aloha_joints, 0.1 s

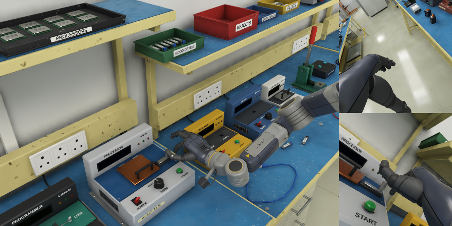R joints 95 43 -102 75 -44 -82 109, 351 -666 96, 1 -77 -64, 1 -64 77, 0, tips 79 76 78, 21 54 125, 4 102 125, -13 103 122, -29 101 104. L joints 20 105 -71 99 -107 94 -95, 473 -9 386, -2 -18 -98, -100 -7 3, 96, tips 15 12 123, 21 -106 124, 4 -106 125, -13 -107 122, -28 -104 102. Torso joints 623. Camera 979 -38 836, -57 -61 -54, -72 69 -2
[0.345, 1.828, -1.233, 1.722, -1.867, 1.637, -1.659, 1.00, 0.015, 0.012, 0.123, 0.021, -0.106, 0.124, 0.004, -0.106, 0.125, -0.013, -0.107, 0.122, -0.028, -0.104, 0.102, 1.650, 0.752, -1.777, 1.311, -0.775, -1.439, 1.895, 0.00, 0.079, 0.076, 0.078, 0.021, 0.054, 0.125, 0.004, 0.102, 0.125, -0.013, 0.103, 0.122, -0.029, 0.101, 0.104, 0.623]

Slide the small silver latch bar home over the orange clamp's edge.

[0.345, 1.829, -1.232, 1.721, -1.867, 1.638, -1.659, 1.00, 0.015, 0.012, 0.123, 0.021, -0.106, 0.124, 0.004, -0.106, 0.125, -0.013, -0.107, 0.122, -0.028, -0.104, 0.102, 1.629, 0.766, -1.756, 1.271, -0.762, -1.414, 1.906, 0.00, 0.078, 0.076, 0.078, 0.021, 0.054, 0.126, 0.004, 0.102, 0.125, -0.013, 0.103, 0.122, -0.028, 0.101, 0.103, 0.623]
